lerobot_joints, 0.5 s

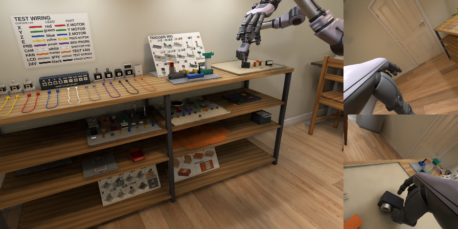R joints 6 44 68 82 -74 -84, 402 -507 895, 0 0 -100, 50 87 0, 27, tips 15 17 124, 23 75 125, 5 44 74, -11 40 66, -27 38 60. L joints 10 16 130 155 106 -144, 472 334 1141, 12 23 -97, -62 -74 -25, 96, tips 15 12 123, 26 -105 124, 5 -106 125, -16 -106 122, -40 -102 103. Torso joints 701. Base. Camera 586 1286 1236, 19 -90 -39, -98 -19 -5
{"right_j1.pos": 6.4, "right_j2.pos": 43.8, "right_j3.pos": 68.1, "right_j4.pos": 81.7, "right_j5.pos": -73.9, "right_j6.pos": -83.9, "right_grip.pos": 28, "right_thumb_x.pos": 15.1, "right_thumb_y.pos": 17.1, "right_thumb_z.pos": 123.9, "right_index_x.pos": 23.0, "right_index_y.pos": 75.3, "right_index_z.pos": 125.2, "right_middle_x.pos": 5.0, "right_middle_y.pos": 43.5, "right_middle_z.pos": 74.1, "right_ring_x.pos": -11.3, "right_ring_y.pos": 40.2, "right_ring_z.pos": 66.1, "right_little_x.pos": -27.0, "right_little_y.pos": 37.6, "right_little_z.pos": 59.7, "left_j1.pos": 10.2, "left_j2.pos": 16.4, "left_j3.pos": 130.2, "left_j4.pos": 155.0, "left_j5.pos": 106.1, "left_j6.pos": -143.5, "left_grip.pos": 100, "left_thumb_x.pos": 15.0, "left_thumb_y.pos": 12.0, "left_thumb_z.pos": 123.1, "left_index_x.pos": 25.9, "left_index_y.pos": -105.4, "left_index_z.pos": 124.4, "left_middle_x.pos": 5.0, "left_middle_y.pos": -106.2, "left_middle_z.pos": 125.3, "left_ring_x.pos": -16.1, "left_ring_y.pos": -106.3, "left_ring_z.pos": 121.7, "left_little_x.pos": -39.7, "left_little_y.pos": -102.0, "left_little_z.pos": 103.2, "t1.pos": 701.0, "forward.pos": 0.0, "left.pos": 0.0, "turn_left.pos": 0.0}

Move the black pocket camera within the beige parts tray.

{"right_j1.pos": 6.1, "right_j2.pos": 43.6, "right_j3.pos": 68.1, "right_j4.pos": 81.5, "right_j5.pos": -72.8, "right_j6.pos": -83.4, "right_grip.pos": 27, "right_thumb_x.pos": 15.2, "right_thumb_y.pos": 19.1, "right_thumb_z.pos": 123.9, "right_index_x.pos": 23.0, "right_index_y.pos": 74.3, "right_index_z.pos": 125.2, "right_middle_x.pos": 5.0, "right_middle_y.pos": 42.9, "right_middle_z.pos": 74.2, "right_ring_x.pos": -11.3, "right_ring_y.pos": 40.1, "right_ring_z.pos": 65.4, "right_little_x.pos": -27.0, "right_little_y.pos": 37.6, "right_little_z.pos": 59.5, "left_j1.pos": 10.2, "left_j2.pos": 16.5, "left_j3.pos": 130.2, "left_j4.pos": 155.0, "left_j5.pos": 106.1, "left_j6.pos": -143.5, "left_grip.pos": 100, "left_thumb_x.pos": 15.0, "left_thumb_y.pos": 11.9, "left_thumb_z.pos": 123.1, "left_index_x.pos": 25.9, "left_index_y.pos": -105.4, "left_index_z.pos": 124.4, "left_middle_x.pos": 5.0, "left_middle_y.pos": -106.2, "left_middle_z.pos": 125.3, "left_ring_x.pos": -16.1, "left_ring_y.pos": -106.3, "left_ring_z.pos": 121.7, "left_little_x.pos": -39.7, "left_little_y.pos": -102.0, "left_little_z.pos": 103.2, "t1.pos": 701.0, "forward.pos": 0.0, "left.pos": -0.1, "turn_left.pos": 0.0}
